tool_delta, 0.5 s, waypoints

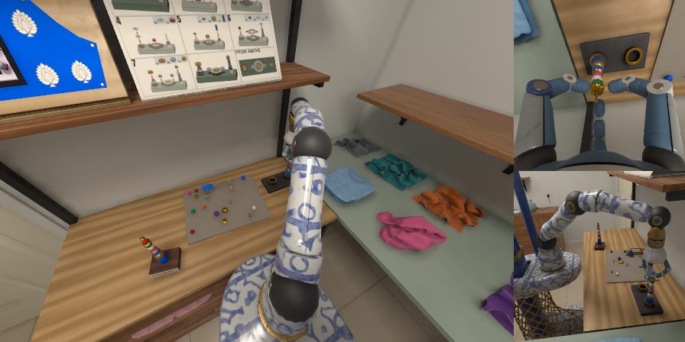R 171 544 671, 0 100 0, -97 0 24, 29, tips 0 -23 132, 19 11 132, -20 11 132. Base. Camera 1500, 0 70 72, 100 0 0

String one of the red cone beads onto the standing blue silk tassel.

R631607519500500500501t500501501i500500500m500500501 B500500500
